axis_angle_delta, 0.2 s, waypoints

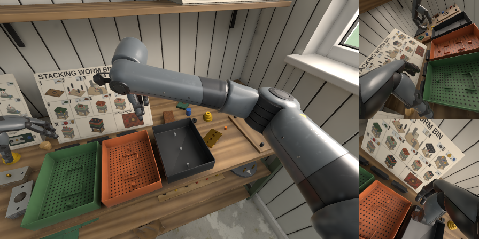R 541 112 180, -28 -8 -96, 93 23 -29, 27, tips 17 25 123, 26 69 125, 6 69 124, -13 40 67. L 440 438 156, -1 -1 -100, -77 64 0, 96, tips 17 13 122, 29 -106 123, 6 -107 125, -18 -107 121. Base. Head -4 44. Camera 132 -5 534, 72 -5 -69, -7 -100 0

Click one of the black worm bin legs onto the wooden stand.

right position: 0.4 4.5 -3.5; rotation: 0.00 0.73 0.68 1.8; gripper: 2.8; thumb: 0.0 0.0 0.0; index: 0.0 0.0 0.0; middle: 0.0 0.0 0.0; ring: 0.0 0.0 0.0
left position: 0.0 0.0 0.0; rotation: -0.97 -0.18 -0.17 0.1
base: 0.0 0.0 0.0
